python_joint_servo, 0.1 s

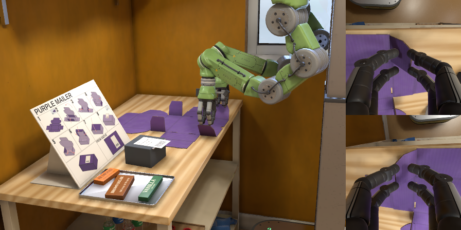R joints -15 -38 71 78 109 149 42, 387 -157 74, 0 -17 -99, 3 99 -17, 13, tips 19 -14 146, 18 15 146, -18 15 147, -18 -17 146. L joints -22 -33 68 77 106 153 43, 390 116 74, 1 17 -99, 2 99 17, 13, tips 19 13 146, 18 -15 147, -18 -16 147, -18 16 146. Torso joints 713. Base. Camera -42 1767 656, 31 -90 -31, -95 -32 -4
right.servo_j([-0.263, -0.657, 1.238, 1.357, 1.905, 2.594, 0.735])
right.gripper.move(0.013)
right.move_thumb(0.019, -0.014, 0.146)
right.move_index(0.018, 0.015, 0.146)
right.move_middle(-0.018, 0.015, 0.147)
right.move_ring(-0.018, -0.017, 0.146)
left.servo_j([-0.380, -0.568, 1.181, 1.340, 1.846, 2.668, 0.745])
left.gripper.move(0.013)
left.move_thumb(0.019, 0.013, 0.146)
left.move_index(0.018, -0.015, 0.147)
left.move_middle(-0.018, -0.016, 0.147)
left.move_ring(-0.018, 0.016, 0.146)
torso.move(0.713)
base.move(0.000, 0.000, 0.000)

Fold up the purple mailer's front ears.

right.servo_j([-0.259, -0.649, 1.223, 1.358, 1.925, 2.591, 0.739])
right.gripper.move(0.011)
right.move_thumb(0.019, -0.011, 0.145)
right.move_index(0.018, 0.016, 0.146)
right.move_middle(-0.018, 0.016, 0.147)
right.move_ring(-0.018, -0.001, 0.141)
left.servo_j([-0.377, -0.563, 1.166, 1.345, 1.865, 2.664, 0.749])
left.gripper.move(0.011)
left.move_thumb(0.019, 0.012, 0.145)
left.move_index(0.018, -0.016, 0.147)
left.move_middle(-0.018, -0.015, 0.146)
left.move_ring(-0.018, 0.002, 0.142)
